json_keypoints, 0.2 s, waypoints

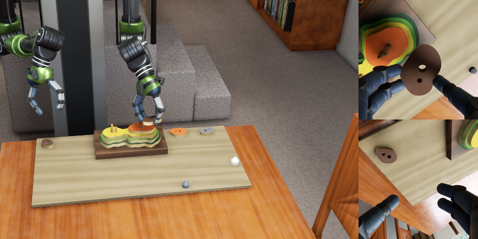R 418 -97 167, 55 20 -81, 19 92 35, 53, tips 0 -35 146, 12 34 147, -12 34 147. L 507 234 157, 18 0 -98, 74 66 13, 39, tips 0 28 145, 12 -30 147, -12 -25 146. Camera 1977 28 1096, -83 17 -54, 18 98 4
{"right": {"points": [352.6, -120.2, 264.2, 411.1, -129.9, 153.7, 425.3, -63.4, 179.3], "thumb": [0.0, -35.4, 145.6], "index": [11.5, 34.2, 147.0], "middle": [-11.5, 34.4, 146.7]}, "left": {"points": [485.5, 234.3, 274.7, 528.5, 253.9, 160.5, 485.2, 214.9, 152.6], "thumb": [0.0, 28.2, 144.9], "index": [11.5, -30.4, 146.7], "middle": [-11.5, -25.2, 146.1]}}

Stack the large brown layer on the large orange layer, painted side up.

{"right": {"points": [352.1, -119.5, 263.9, 410.8, -129.1, 153.6, 424.9, -62.7, 179.1], "thumb": [0.0, -35.7, 145.6], "index": [11.5, 34.1, 147.0], "middle": [-11.5, 33.8, 147.0]}, "left": {"points": [463.4, 211.7, 274.7, 490.2, 218.3, 155.8, 448.1, 205.4, 153.8], "thumb": [0.0, 23.6, 144.4], "index": [11.5, -23.9, 145.7], "middle": [-11.5, -24.2, 146.1]}}
